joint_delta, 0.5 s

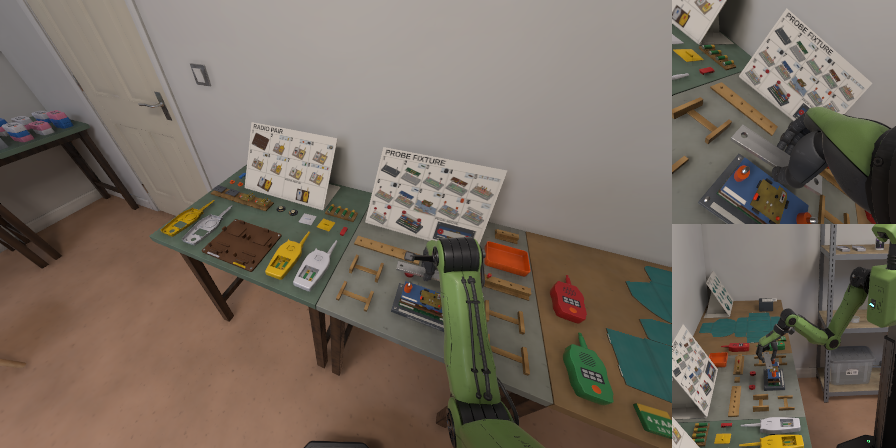R joints 18 11 112 -95 17, 543 -237 139, 0 -1 -100, 96 -29 0, 25, tips 15 28 124, 23 67 125, 7 67 125, -10 42 56. Torso joints 719. Base. Camera 133 1 699, 73 2 -69, 2 -100 0

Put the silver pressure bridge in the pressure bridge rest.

R597378337583313485t501507498i500497499m500497499r500499500 B500500500
